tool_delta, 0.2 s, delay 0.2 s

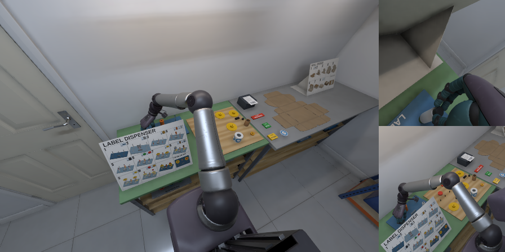R -260 665 533, 0 100 -2, -77 -1 -64, 12, tips 15 35 124, 24 60 125, 6 62 126, -10 43 56, -22 42 51. Base. Camera 763, 0 75 67, 100 0 0

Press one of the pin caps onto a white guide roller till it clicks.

R501499491500500500509t500493500i500506500m500507500r500498502l500499501
